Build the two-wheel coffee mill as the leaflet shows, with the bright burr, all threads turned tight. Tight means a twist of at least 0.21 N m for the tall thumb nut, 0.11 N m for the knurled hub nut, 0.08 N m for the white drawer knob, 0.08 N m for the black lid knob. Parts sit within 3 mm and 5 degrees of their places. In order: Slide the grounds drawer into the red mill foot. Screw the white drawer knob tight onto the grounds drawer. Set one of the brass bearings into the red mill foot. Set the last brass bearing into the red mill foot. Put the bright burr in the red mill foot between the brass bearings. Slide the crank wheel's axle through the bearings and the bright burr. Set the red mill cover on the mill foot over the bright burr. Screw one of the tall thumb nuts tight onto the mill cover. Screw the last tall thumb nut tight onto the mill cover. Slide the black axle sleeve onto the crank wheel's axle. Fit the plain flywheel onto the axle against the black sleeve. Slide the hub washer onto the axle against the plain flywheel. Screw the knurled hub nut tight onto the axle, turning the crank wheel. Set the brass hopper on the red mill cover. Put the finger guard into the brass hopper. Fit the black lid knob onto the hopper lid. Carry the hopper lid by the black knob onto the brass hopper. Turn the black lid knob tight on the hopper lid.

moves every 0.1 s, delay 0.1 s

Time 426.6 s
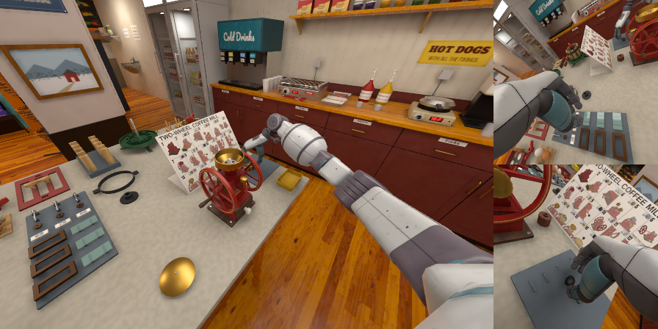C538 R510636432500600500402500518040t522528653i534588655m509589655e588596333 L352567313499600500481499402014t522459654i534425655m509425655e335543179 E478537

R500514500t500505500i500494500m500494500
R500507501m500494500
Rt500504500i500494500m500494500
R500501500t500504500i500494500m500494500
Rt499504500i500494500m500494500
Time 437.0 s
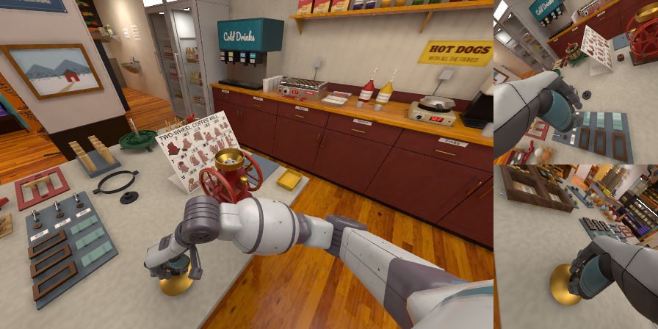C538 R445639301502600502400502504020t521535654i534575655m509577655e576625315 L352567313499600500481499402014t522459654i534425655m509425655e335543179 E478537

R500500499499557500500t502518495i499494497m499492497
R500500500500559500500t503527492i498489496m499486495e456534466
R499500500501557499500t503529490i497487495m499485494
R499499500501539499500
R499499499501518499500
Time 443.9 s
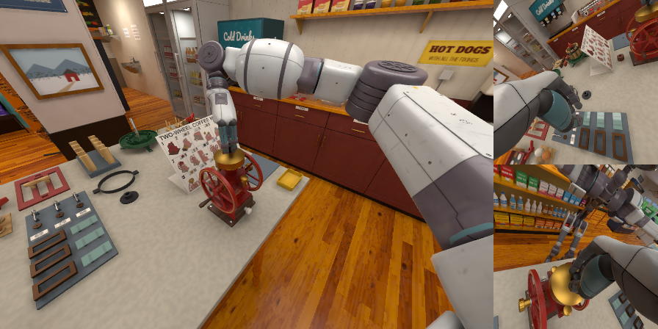C538 R487569367501600501501501400015t521539653i534573654m509576654e578526347 L352567313499600500481499402014t522459654i534425655m509425655e335543179 E478537

R502500499500554501500t498515496i499495498m500489495e552499485
R501500500499555501500t499514496i499496499m499490495e555497481
R500500500499555501500t500513497i499497499m499490496
R500500500500554501500e551494477
R501500500500553501500t501513497
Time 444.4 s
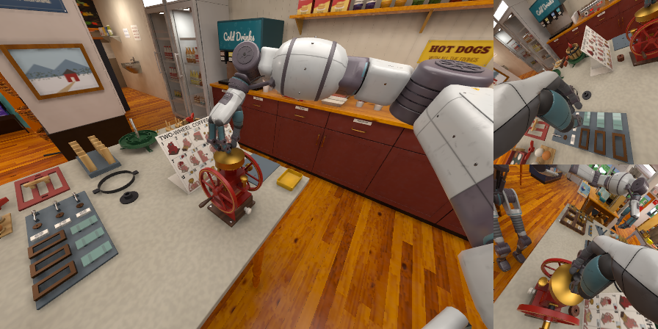C538 R487570367502600500415502447016t519538653i533573654m509577654e605524337 L352567313499600500481499402014t522459654i534425655m509425655e335543179 E478537

R501500500500550501500e540486476
R500500499500547501500
R500500499500543501500t501511497m500490496
R500500499501540501500e517481484
R500500500501539501500i499497499
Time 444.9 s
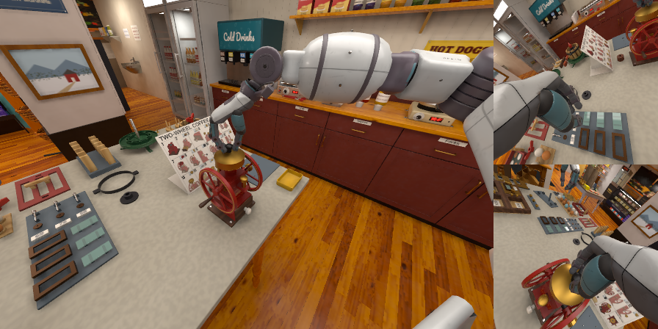C538 R486570367502600498401502516016t519538653i533573654m509577654e617519329 L352567313499600500481500402014t522459654i534425655m509425655e335543179 E478537

R500500499501539500500
R500500499500539500500t502512497
R500500500500539500500e492494503
R500501500501541499500e486509512
R500501501501544499500e478514518
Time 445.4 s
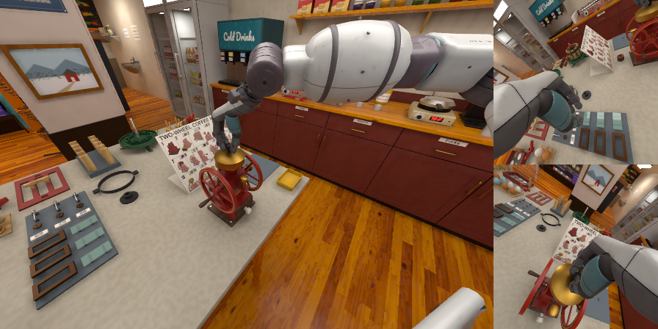C538 R486569366500600498433502574016t520538653i533573654m509577654e618511326 L352567313499600500481499402014t522459654i534425655m509425655e335543179 E478537

R499501501500548499500
R499501501500552499500
R500502500500554498500t500506498i500498499m500495498e448480519
R500502500501554498500t499500500i500501500m500500501
R500502500501541497500t500499500m500501500e455484513
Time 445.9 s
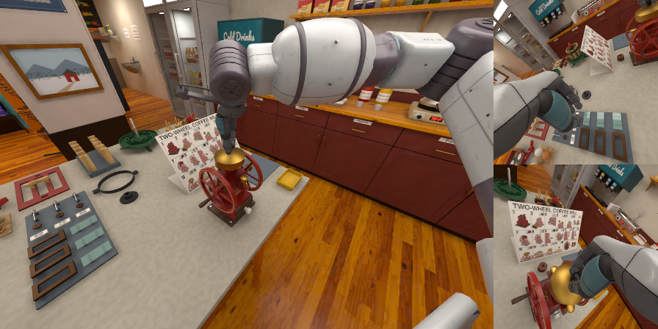C538 R486569367497600498511502599017t521538653i534574654m509577654e602510335 L352567313499600500481499402014t522459654i534425655m509425655e335543179 E478537

R500502500500522498500m500501500
Rt500499500i500501500m500501499
R502501500500501499500t500499500i500502500m500501500
R501500500t500495500i500505500m500504500
Ri500505500
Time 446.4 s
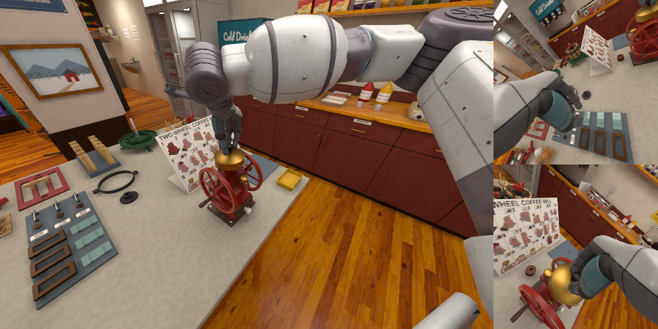C538 R486570367499600499539502592023t520535653i534577654m509580655e590506339 L352567313499600500481499402014t522459654i534425655m509425655e335543179 E478537

Rm500502500
R500500500500495500500t501500500i500503500
R500500500500476500500
R501500499500457501500e544514487
R502499499500447501500t501501500
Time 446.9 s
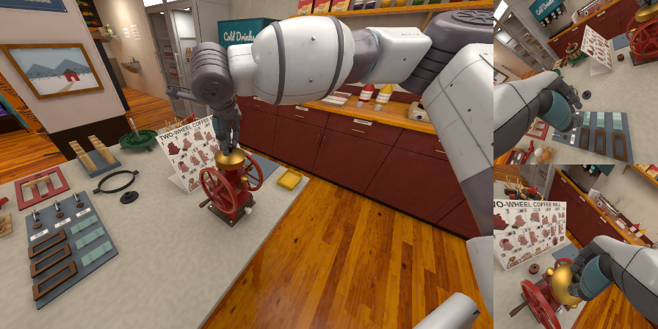C538 R486570367500600498511502599029t521533653i534582654m509583655e599509336 L352567313500600500481500402014t522459654i534425655m509425655e335543179 E478537

R503498499500445502500e554520480
R502499500500449502500e545517481
R500499500500453503500e536514483
R499500500500456502500
R500499501500458502500
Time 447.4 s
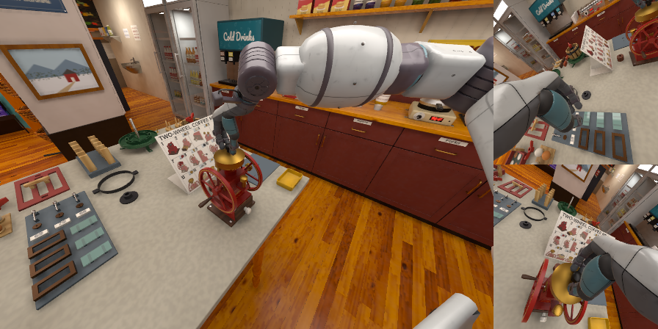C538 R486570366501600499438502578028t521533653i534582654m509583655e615515329 L352567312499600500481499402014t522459654i534425655m509425655e335543179 E478537

R501499501500460502500e512514496
R501500501499460502500
R501499501499460502500
R500500501499460501500
R500500502499459501500e484514513
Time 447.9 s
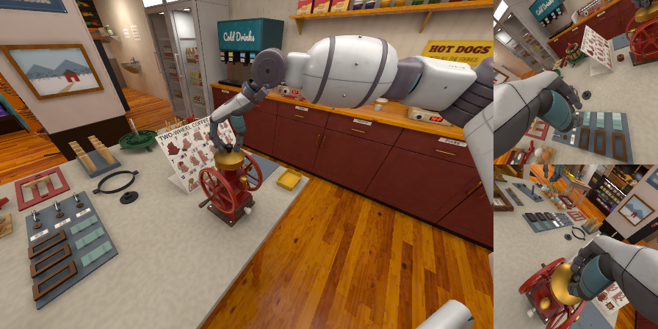C538 R487570366501600500402501520028t521533653i534582654m509583655e619523329 L352567313499600500481499402014t522459654i534425655m509425655e335543179 E478537

R499500501499457501500
R500500501499454500500
R500500501500449500500e461511522
R499500501500445500500
R498500501500444500500e447505523
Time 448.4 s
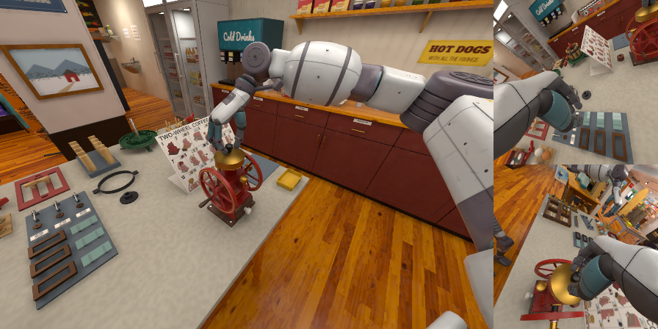C538 R487569367500600501417501444028t522533653i534582654m509583655e608530337 L352567313499600500481499402014t522459654i534425655m509425655e335543179 E478537

R498500500499444499500e445498520
R499500500500444499500e444490517
R499500500500444499500t500504500i500498500m500496500
R499499500501444499500t500505500i500496500m500495500e451482509
R499500500501446499500t500505500m500495500e457464503
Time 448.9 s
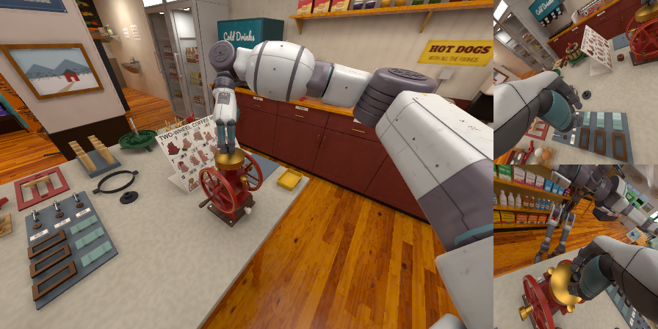C538 R487570367498600501508501400023t522536653i534580654m509580655e579528347 L352567313499600499481499402014t522459654i534425655m509425655e335543179 E478537

R499499500501449498500t500505500i500496500m500495500e463444495 Le500497499
R500499500500461498500i500496501m499500500e470443491
R501500500500496498500t500505498i500498499m499497498e490461491
R501500500501531499500t501516495i499495498m499493497
R503503501500552499500t502521493i498492497m500490496e531499495
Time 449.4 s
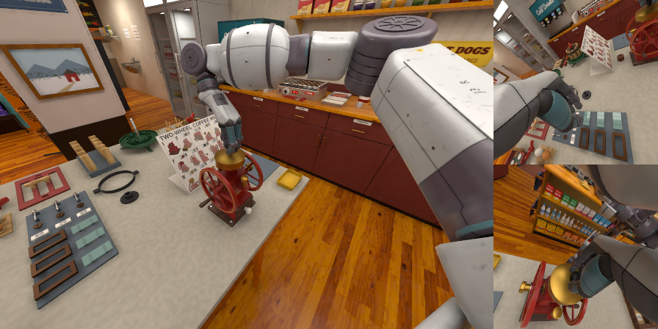C538 R487569367500600501546501411018t521538653i534577655m509577654e569509345 L352567313499600500481500402014t522459654i534425655m509425655e336543179 E478537

R503502501499556500500t502523492i498491497m500490496
R502501500499557500500t503524492i498490497m500489496e547498489
R501501498500556500500
R501501498500556500500e553495482
R501501498499556500500e554493478
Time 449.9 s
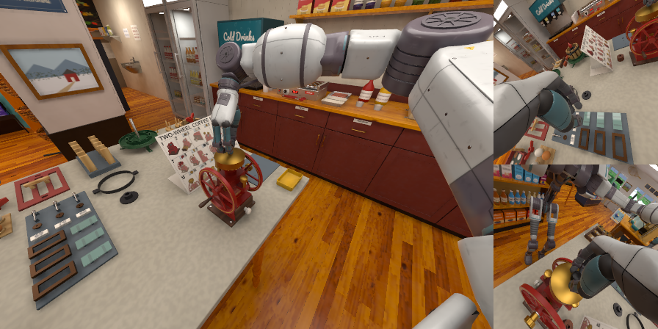C538 R487570367502600501447502415016t521540653i533576654m509576654e592507339 L352567313499600500481500402014t522459654i534425655m509425655e335543179 E478537

R500501499499557501500
R500500499500556501500t502523492i499491497m499490496e547484472
R500500498500552501500
R499500498500548501500t502521493e525469472
R499500499500543501500
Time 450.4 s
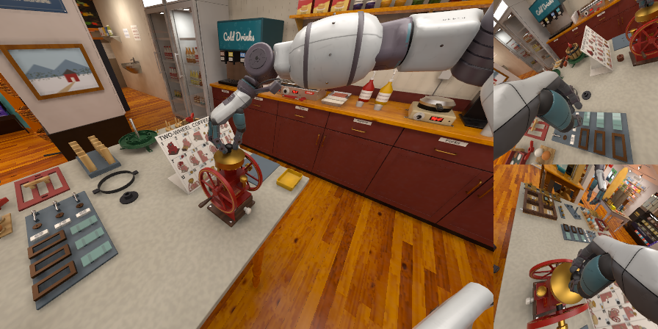C538 R487570367502600499400502491015t522540653i534576654m508576654e611498326 L352567313499600500481500402014t522459654i534425655m509425655e335543179 E478537

R499500499501538501500e503456474
R499501499500535500500
R499501499500533500500m500491497e488456478
R499501499500530500500e493476487
R499501499500528500500e497490494
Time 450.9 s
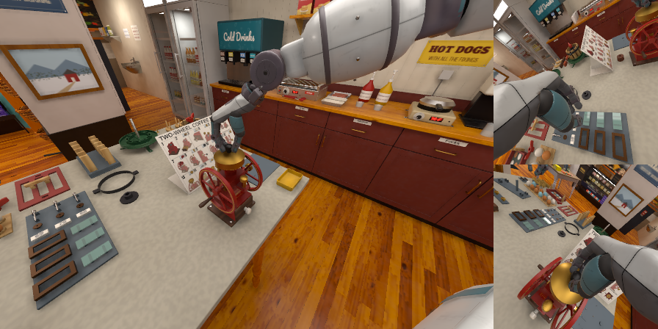C538 R487570367500600498412501548016t522540653i534576654m509576654e609479315 L352567313499600500481499402014t522459654i534425655m509425655e335543179 E478537

R499501500500527499500e497496499
R499501500500528499500e495500503
R499501500501531499500t501520493e496506508
R499501500501535499500m500491497e494512514
R499501500500539499500e487519521
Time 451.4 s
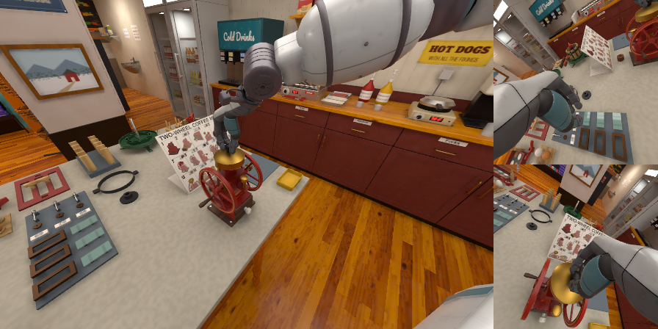C538 R486570366500600498448501585016t522540653i534577654m509576654e607481318 L352567313499600500481500402014t522459654i534425655m509425655e335543179 E478537

R499501501500546499500e477525529
R499501502500552499500t501513496i499494498m500494498e467532536
R498501502500555499500t500503499i500499499m500499499e458536539
R498501501500549499500t500499500i500501500m500501500e456523530
R499501500500530498500
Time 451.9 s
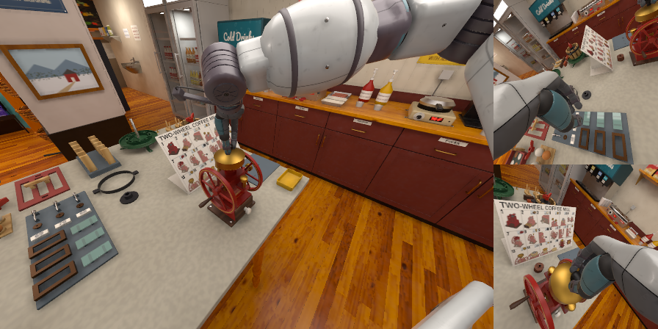C538 R486570367498600499522502598017t521539653i534577654m509577654e597492330 L352567313499600500481499402014t522459654i534425655m509425655e335543179 E478537

R499500500500512498500t501500500i500502500m500501500
Rt501500500m500501500
Rt501498500i500504500m500503500
R500501500500499500500t501497500m500503500
R500501500500485500500
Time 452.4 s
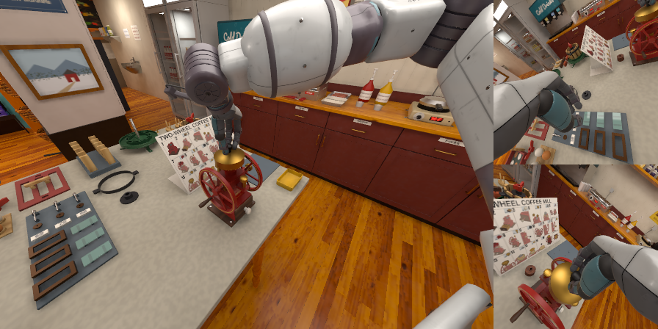C538 R486570367499600499538502592024t522536653i534581654m509580654e589494334 L352567313499600500481499402014t522459654i534425655m509425655e335543179 E478537

R500500499500465500500t500498500
R501499499500450501500m500501500e554523488
R503498499500446502500
R502498499500448502500e551527485
R501499499500451502500
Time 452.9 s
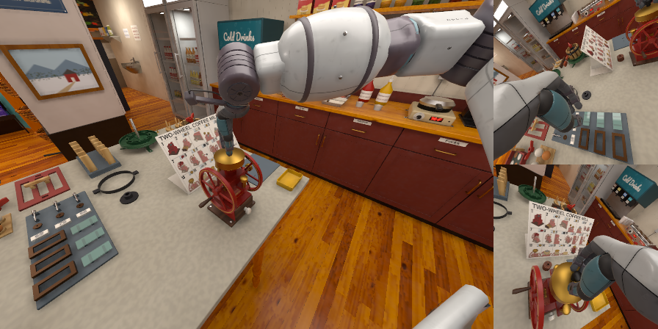C538 R486570366501600498465502594027t522534653i534582654m509582654e609504329 L352567313499600500481500402014t522459654i534425655m509425655e334543179 E478537

R499499500500454502500e532523489
R499499501500457502500
R500499501500460502500
R501500500499461502500e509518500
R501499501499461502500
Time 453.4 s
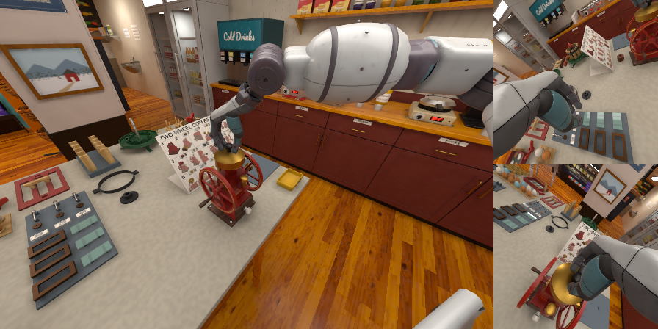C538 R487570366502600499411502546027t522534653i534582654m509582654e619514326 L352567313499600500481500402014t522459654i534425655m509425655e335543179 E478537

R500499502499461502500
R500500501499460501500e489518512
R500500501499458501500 Le500502501
R500500501500455501500e475514518
R500501501499451500500
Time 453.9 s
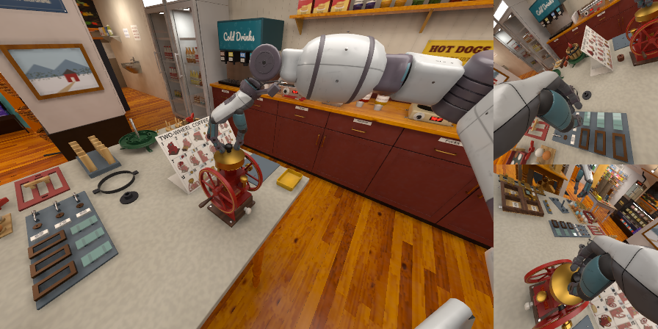C538 R487570366501600500403501477027t522534653i534582654m509582654e614522332 L352567313499600499481499402014t522459654i534425655m509425655e335543179 E478537

R499499501500448500500e456508524
R499501501499446500500
R499500501499445500500e448506522
R499499501500445499500
R499500500500445499500t499502500m500498500e445500517
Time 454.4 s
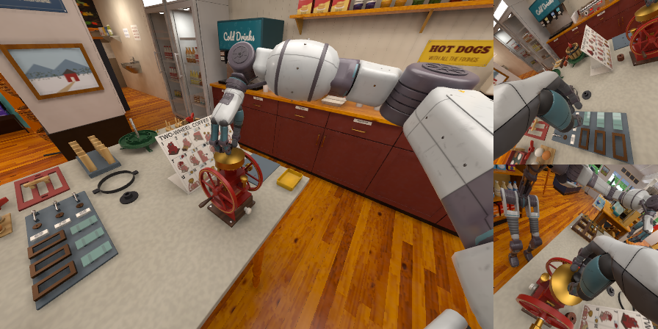C538 R487570367499600501450500413027t522534653i534582654m509582654e597526341 L352567313499600500481499402014t522459654i534425655m509425655e335543179 E478537

R499500500500445499500t499504500i500497500m500496500e448496513
R499500500500445499500m500496500e452483508
R499499500501447499500t500499500m500495500e459466502
R499499499501455499500i500497501m500496500e466453495
R499499499501490498500m500501500e488463493
